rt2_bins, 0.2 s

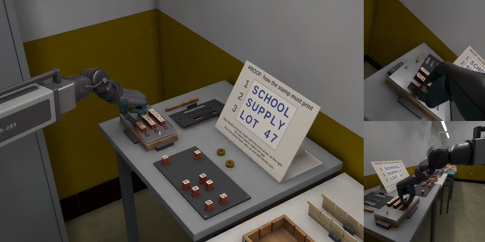R 630 286 58, 8 2 -100, 98 17 8, 0, tips 15 36 122, 16 62 122, 7 32 70, -8 29 64, -17 31 57. Base. Camera 237 -1026 963, 32 76 -56, 91 -41 -4

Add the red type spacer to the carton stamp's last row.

0 127 127 125 129 110 129 255 128 127 128 128 128 128 128 128 128 128 128 128 128 128 128 128 128 128
